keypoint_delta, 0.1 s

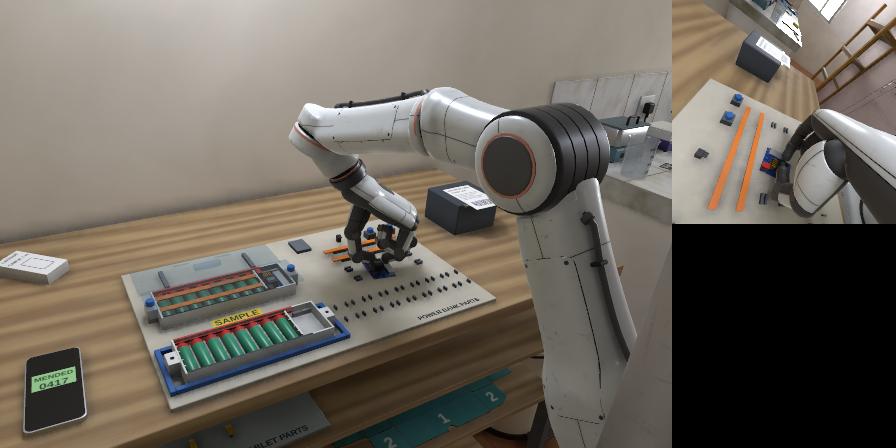R 104 518 870, -3 100 -6, 98 4 20, 3, tips 24 50 155, 25 83 157, 9 64 89, -14 60 80, -31 59 72. Base. Camera 1360, 2 45 89, 100 -4 0

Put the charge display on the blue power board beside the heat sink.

R496501491511501514502499513t501507497i501495497m500500500r500500500l501499501 B500500500
